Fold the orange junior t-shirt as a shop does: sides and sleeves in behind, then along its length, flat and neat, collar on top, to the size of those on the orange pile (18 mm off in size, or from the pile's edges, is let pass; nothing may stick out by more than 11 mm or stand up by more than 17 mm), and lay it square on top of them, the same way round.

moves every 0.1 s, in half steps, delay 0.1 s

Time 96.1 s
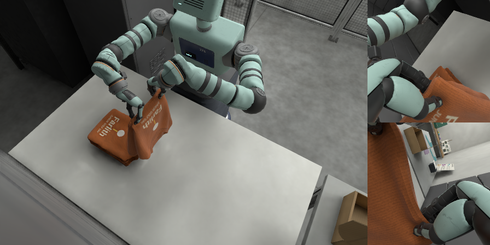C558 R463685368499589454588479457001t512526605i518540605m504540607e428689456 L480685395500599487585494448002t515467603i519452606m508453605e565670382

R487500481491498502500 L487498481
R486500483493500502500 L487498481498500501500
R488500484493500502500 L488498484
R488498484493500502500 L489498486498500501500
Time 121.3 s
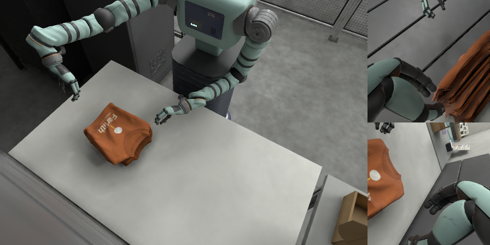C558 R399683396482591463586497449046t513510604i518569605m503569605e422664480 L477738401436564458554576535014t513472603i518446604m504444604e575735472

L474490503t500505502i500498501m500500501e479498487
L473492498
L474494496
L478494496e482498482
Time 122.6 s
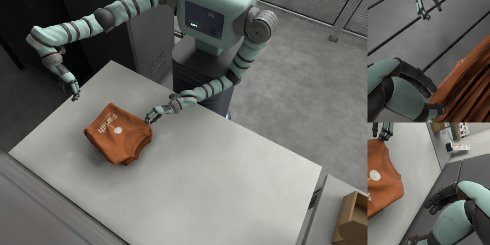C558 R399683396482591463586496449046t513510604i518569605m503569605e422664480 L467736400436564459554576535020t513477605i518444605m504444605e568734468

L502498501
L502498499
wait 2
L504498501
hold
L500496500t500504500i500496500m500496500
L499496498
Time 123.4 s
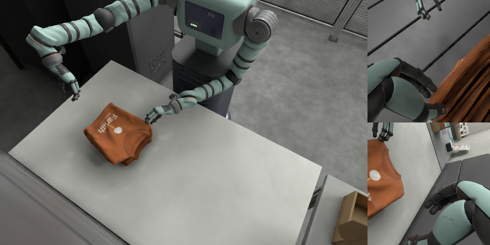C558 R399683396482591463586496449046t513510604i518569605m503569605e422664480 L467736400436564459554577535021t513477605i518444605m504443605e568734467

L497498497
L493498496e496498486
L492496493e494498484
L493496494e494498486
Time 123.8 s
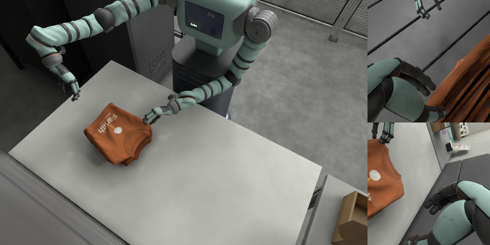C558 R399683396482591463586496449046t513510604i518569605m503569605e422664480 L465736399436564458554577535028t513481605i518441605m504440605e567734465

L493498494e493498488
L492498493e493498488
L493498496e493498488
L493498496e495498488
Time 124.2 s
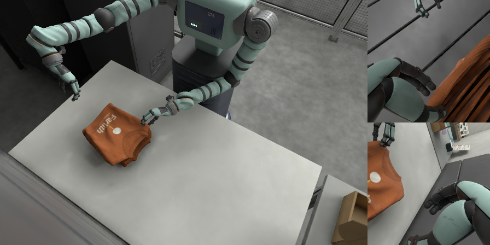C558 R399683396482591463586497449046t513510604i518569605m503569605e422664480 L464736398436564459554576535028t513481605i518441605m504440605e566733463

Le497498491
L501498498t500501499
hold
hold
Lt499501500
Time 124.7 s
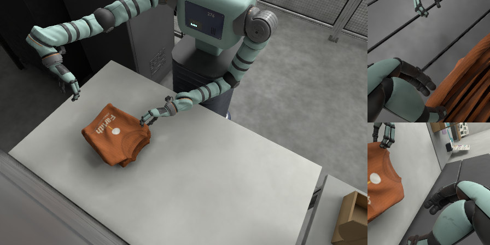C558 R399683396482591463586496449046t513510604i518569605m503569605e422664480 L463736397436564459554576535028t513481604i518441605m504440605e565733462

Le502500494
Le510500482
Le517500470
L502496501e520500460
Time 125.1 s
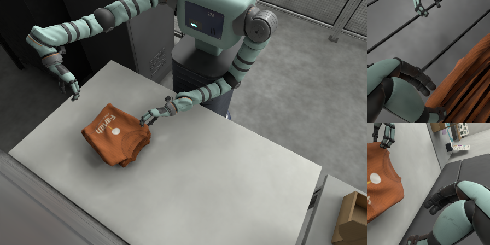C558 R399683396482591463586496449046t513510604i518569605m503569605e422664480 L463736397436564458554576535028t513482604i518441605m504440605e567733459

Lt500500501e521498456
Le522496452
Le522492446
Lt500499500e523488438
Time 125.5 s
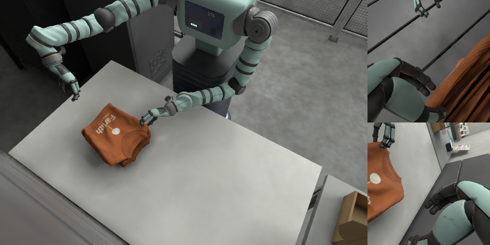C558 R399683396482591463586496449046t513510604i518569605m503569605e422664480 L463736397436564458554576535028t513481605i518440605m504440605e571733452

L502498501500500500500e523482430
Le521474423
L502496501e513476435
L501494502499500502500e503486468
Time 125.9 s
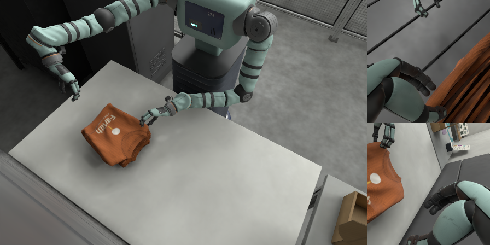C558 R399683396482591463586497449046t513510604i518569605m503569605e422664480 L463736397436564457554577535028t513481605i518440605m504440605e576729437

L498492506
L493490508
L489494507
L489496503
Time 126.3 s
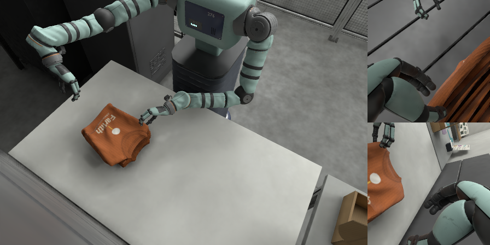C558 R399683396482591463586497449046t513510604i518569605m503569605e422664480 L462735398436564457553577535028t513481605i518440605m504440605e576727433

L492496498
L493496494
L493496494
L495496494e491492487
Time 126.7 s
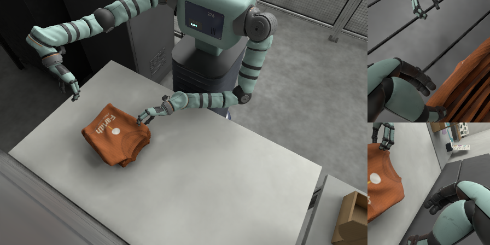C558 R399683396482591463586497449046t513510604i518569605m503569605e422664480 L459735397436564457553577535027t513481605i518440605m504440605e573727433

Le496492486
hold
hold
L502498501t500497500i500503500m500503500
L504500501t500495500i500505500m500505500
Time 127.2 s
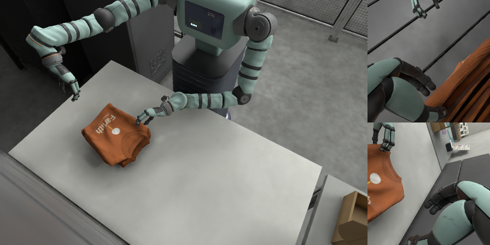C558 R399683396482591463586497449046t513510604i518569605m503569605e422664480 L458735397436564457553577535027t513480605i518441605m504440605e573726432

Lt500495500m500505500
L504500501t500495500i500505500m500505500
L503500503t500496500i500505500m500505500
L505500504t500495500i500505500m500505500
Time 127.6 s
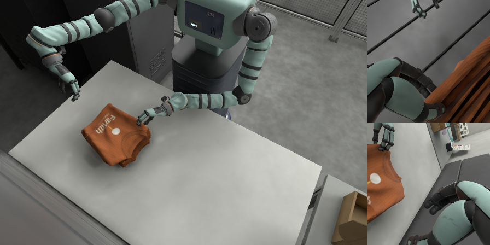C558 R399683396482591463586497449046t513510604i518569605m503569605e422664480 L459736397436564457553577535017t513476605i518446605m504446605e573726432

L505502504t500495500i500505500m500505500
Lt500495500i500506500m500505500
L504500501t500495500i500506500m500506500
L504500501t500494500i500507500m500506500
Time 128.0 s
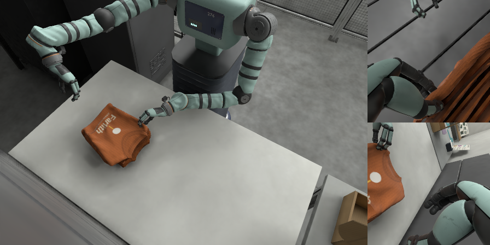C558 R399683396482591463586497449046t513510604i518569605m503569605e422664480 L459737397436564457553577535007t513471605i518451606m504451606e574727433

L504500501t500493499i500508499m500507499
Lt500493499i500509498m500508499
Lt500497498i499505498m500509498
Lt501480493i498513495m501508496
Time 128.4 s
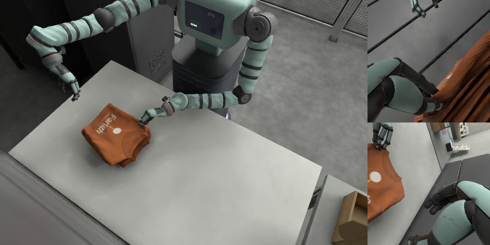C558 R399683396482591463586497449046t513510604i518569605m503569605e422664480 L459737397436564457553577535003t513470606i519455606m503454607e574727433

Lt503465484i497523489m501512492
Lt506455474i496529483m502516489
hold
hold
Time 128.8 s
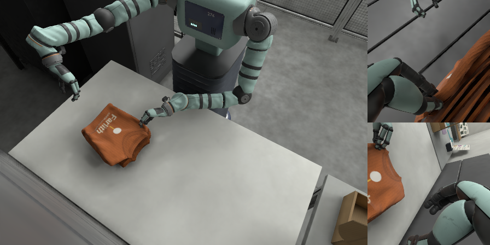C558 R399683396482591463586497449046t513510604i518569605m503569605e422664480 L459737397436564457553577535001t513469606i518456606m505455607e574727433

Li496529483
hold
L502490501
L504478501501498498500
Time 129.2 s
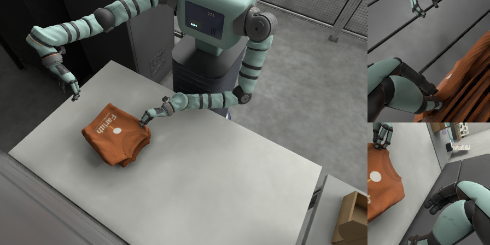C558 R399683396482591463586497449046t513510604i518569605m503569605e422664480 L460737397436564457553577535001t513469606i518456606m502455607e574727433

L508468502502498499500
L511464499502498499500
L513462498
L514462494501498498500
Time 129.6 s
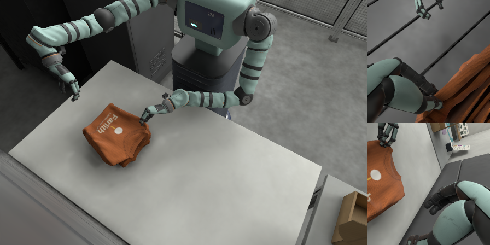C558 R399683396482591463586496449046t513510604i518569605m503569605e422664480 L461731397437565457554576537001t513469606i518456606m502455607e575726430

L520462489501496496500
L525462485503496497500e515484471
L531466480502496499500e521484471
L534468477501496498500
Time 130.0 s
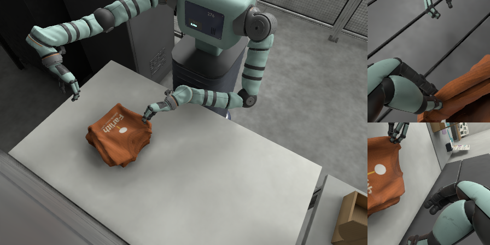C558 R399683396482591463586496449046t513510604i518569605m503569605e422664480 L465723394440567457555574539001t513469606i518456606m502455607e578723425

L536472475501494498500
L539478474502494499500
L538482476502496499500
L536484475501496498500
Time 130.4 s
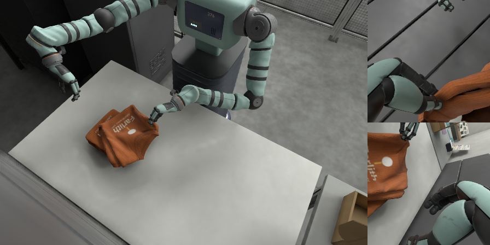C558 R399683396482591463586496449046t513510604i518569605m503569605e422664480 L473718388442569456554573542001t513469606i518456606m502455607e583721421

L536488475501496498500
L536488477501496498500e528484483
L536490477501496498500
L534492477
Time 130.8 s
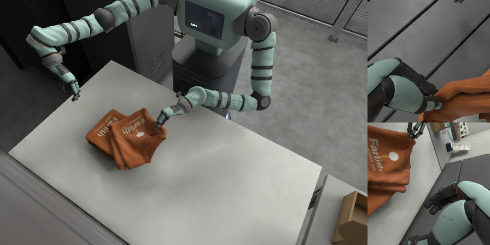C558 R399683396482591463586497449046t513510604i518569605m503569605e422664480 L481716382445570455554572544001t513469606i518456606m502455607e590718418

L532494478502498501500
L528494481502496499500
L522496488
L512496495
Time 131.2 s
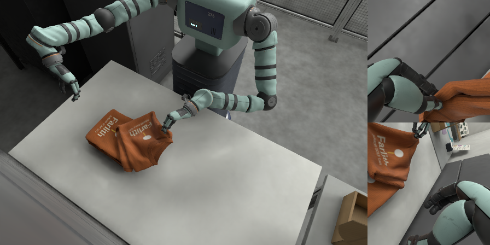C558 R399683396482591463586497449046t513510604i518569605m503569605e422664480 L487716378446571454554570546001t513469606i518456606m502455607e596715416

hold
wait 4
L501498502
hold
hold
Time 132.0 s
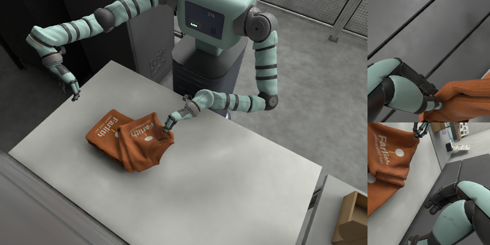C558 R399683396482591463586497449046t513510604i518569605m503569605e422664480 L488716377446571454554570546001t513469606i518456606m502455607e597715416

L499496502
L501496502
L511502499500502500500
L523506494
L532510491499504502500
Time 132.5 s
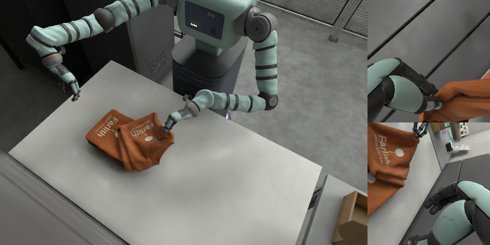C558 R399683396482591463586497449046t513510604i518569605m503569605e422664480 L489716377446571455554570546001t513469606i518456606m502455607e599715416

L534514489499504502500
L535516487498504499500
L534518489500506500500
L536520490500506500500i496529483e535484500
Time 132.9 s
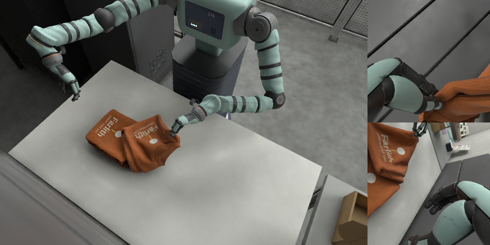C558 R399683396482591463586497449046t513510604i518569605m503569605e422664480 L495720375444571456555571544001t513469606i518456606m502455607e605713417

L539522489500504500500
L539524489500506500500
L536528490500506500500
L536530492500506500500
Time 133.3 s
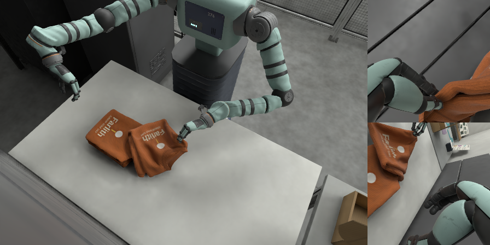C558 R399683396482591463586497449046t513510604i518569605m503569605e422664480 L504726371442571459558571541001t513469606i518456606m502455607e615711420

L536532492500506500500t506457473
L534532491500506500500
L531534493500506500500
L531534493500504500500
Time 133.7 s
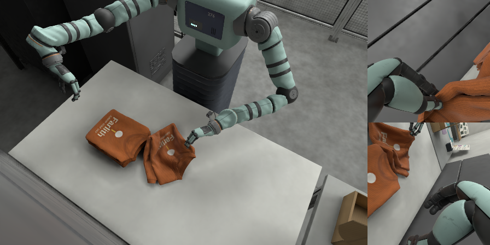C558 R399683396482591463586497449046t513510604i518569605m503569605e422664480 L512734369440571462560571538001t513469606i518456606m502455607e619711424

L531534493500504500500
L527534493500506500500
L524532497
L522530496500504500500
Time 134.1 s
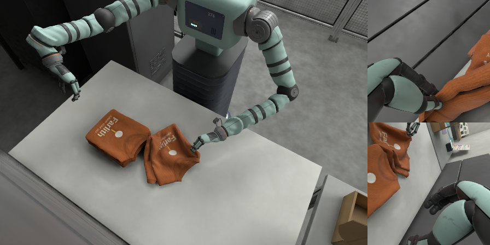C558 R399683396482591463586497449046t513510604i518569605m503569605e422664480 L518742368439571465561571536001t513469606i518456606m502455607e621714428

L520526496498504499500
L520524497500504500500
L517522499500504500500
L509514498
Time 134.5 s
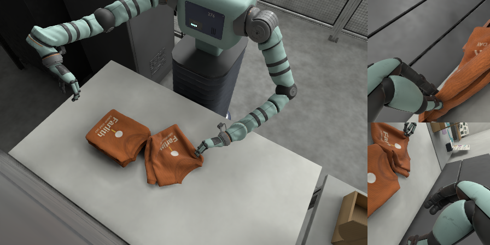C558 R399683396482591463586497449046t513510604i518569605m503569605e422664480 L522748366438571467562571534001t513469606i518456606m502455607e621716431

hold
hold
L501496502
Lt506457474
L498494499t504466482i497521489m502510493
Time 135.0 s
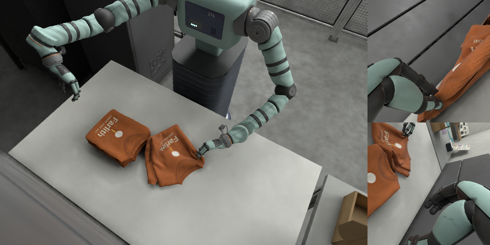C558 R399683396482591463586497449046t513510604i518569605m503569605e422664480 L523750366438571467562571533001t513469606i518456606m502455607e620716431

L496494499t501489494i499503497m501497497
L496494499t500508498i499488499m500487499
L494492498t499512499i499483500m499487499
L494492498t500514500i500486499m500489500
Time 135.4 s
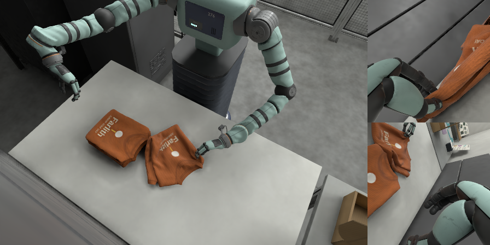C558 R399683396482591463586497449046t513510604i518569605m503569605e422664480 L522749365438571467562571533015t513473604i518446605m503445605e620716430

L496492501t500508500i500493499m500496499
L496492501t500502500i500500499m500499500
L496492499i500502500m500501500
L494494498
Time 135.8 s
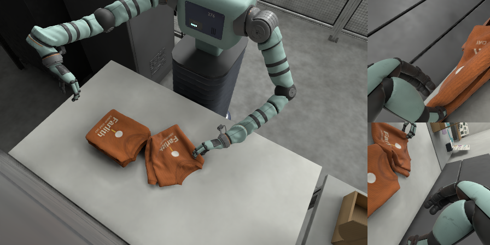C558 R399683396482591463586497449046t513510604i518569605m503569605e422664480 L521748365438571467562571533027t513481604i518441605m503441605e619715429

L494494498
L496492499
L498492499
L498492501
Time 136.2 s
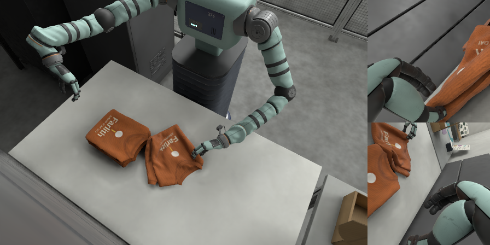C558 R399683396482591463586497449046t513510604i518569605m503569605e422664480 L520747364438571467562571533026t513480604i518442605m503441605e619715428

L498492501
hold
hold
L499496502t500498500i500501500m500502500
L501494502t500496500i500503500m500504500
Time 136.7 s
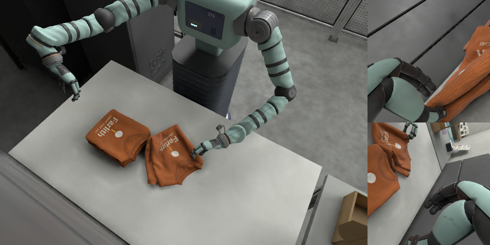C558 R399683396482591463586497449046t513510604i518569605m503569605e422664480 L519747364438571467562571533026t513480604i518442605m503441605e619714427

L501492502i500503500
L501490502t501492498i500505499m500503499
L501490502t500499500i500500501m500501500
L501490502t500495499i500503500m500502500
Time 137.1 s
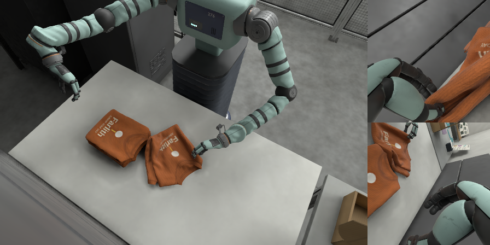C558 R399683396482591463586497449046t513510604i518569605m503569605e422664480 L519745364438571467562571533016t513474604i518446604m503445605e619714427

L501490502t501487496i500508498m500505499
L501490502t500499500i500502500m500501500
L499492502t499505502i500497501m500498501
L500492500t499510503m500497501
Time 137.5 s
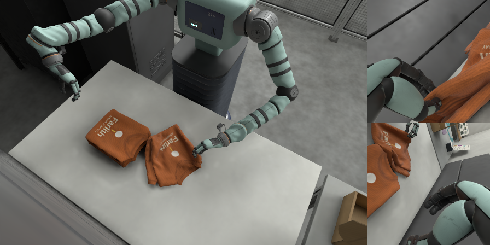C558 R399683396482591463586497449046t513510604i518569605m503569605e422664480 L519744364438571467562571533008t513469603i518449605m503448605e620713426

Lt499506501
L501496502t500502500
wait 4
L499498502t500495500i500506500m500505500
L499500502
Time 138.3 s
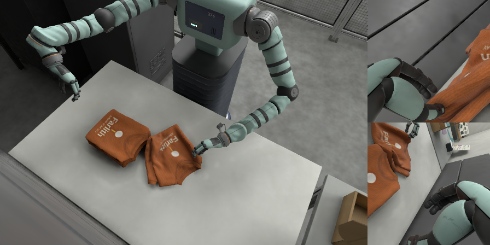C558 R399683396482591463586497449046t513510604i518569605m503569605e422664480 L519744364438571467562571533018t513476604i518446606m503446605e620713426

Lt500495500i500506500m500505500
L501500502t500496500i500506500m500506500
Lt500496500i500506500m500506500
Lt500496500i500507499m500506500
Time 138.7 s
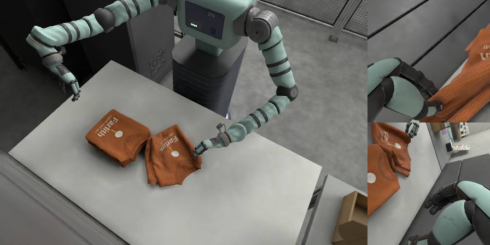C558 R399683396482591463586497449046t513510604i518569605m503569605e422664480 L519744364438571467562571533006t513471605i518453606m503453606e620713426

Lt500495500i500507498m500506499
Lt500493499i500507498m500507499
Lt500496499i500502500m500503499
Lt502480493i498512495m501507496
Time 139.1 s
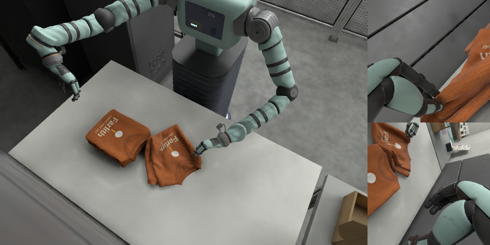C558 R399683396482591463586497449046t513510604i518569605m503569605e422664480 L519744364438571467562571533002t513471606i518457606m503456607e620713426

Lt504466484i497522489m502513493
Lt506457474i497527483m502516490
hold
Lm503516490
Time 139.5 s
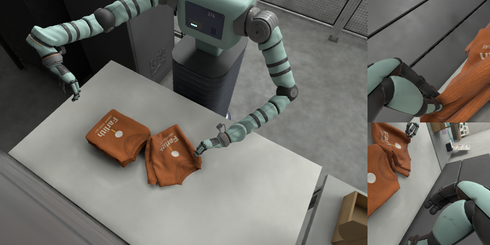C558 R399683396482591463586497449046t513510604i518569605m503569605e422664480 L519744364438571467562571533000t512471606i517458605m502457607e620713426

L502494501
L504486499
L509476498
L511470497500498500500
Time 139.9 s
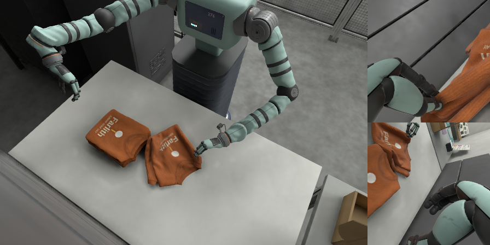C558 R399683396482591463586497449046t513510604i518569605m503569605e422664480 L520743364438571467562571533000t513470605i518458606m503457607e621711425

L514466494
L517464492499498502500
L519466491499496502500
L520466489500496500500
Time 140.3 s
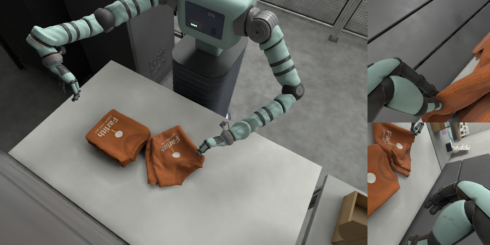C558 R399683396482591463586497449046t513510604i518569605m503569605e422664480 L523737362438571466562571534000t513470605i518458606m503457607e624708424

L523466486500496500500
L524468484
L524470484500496500500
L524472484500494500500
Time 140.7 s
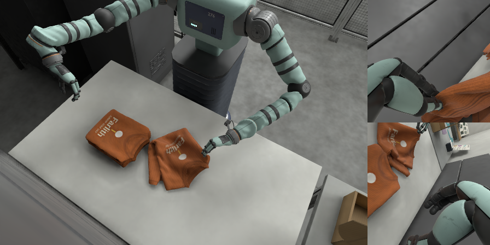C558 R399683396482591463586497449046t513510604i518569605m503569605e422664480 L528729358439571464561571536000t513470605i518458606m503457607e629701422

L524476484
L521480485500496500500
L518482489498496499500
L510488495
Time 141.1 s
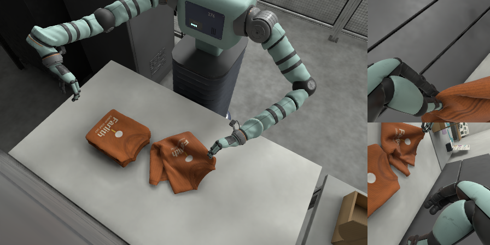C558 R399683396482591463586497449046t513510604i518569605m503569605e422664480 L533725355440571462559571538000t512470605i518458605m503457607e632697421

L504494499500498500500
hold
L499496502
hold
